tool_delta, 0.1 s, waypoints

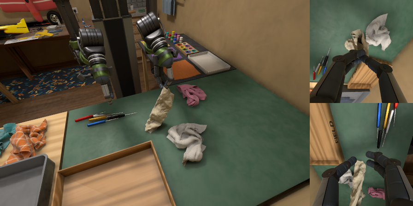R -208 395 440, 5 99 -14, -32 15 94, 22, tips 0 -20 146, 12 19 146, -12 19 146. L 29 362 476, 7 97 -22, 62 -21 -76, 0, tips 0 3 144, 12 0 145, -12 -6 148. Base. Camera 600, -3 70 72, 100 4 0

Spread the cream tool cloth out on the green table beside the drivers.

R494513531494500500500t500500500i500500500m500500500 L552503547510504496501t500476484i500516491m500525486 B500500500
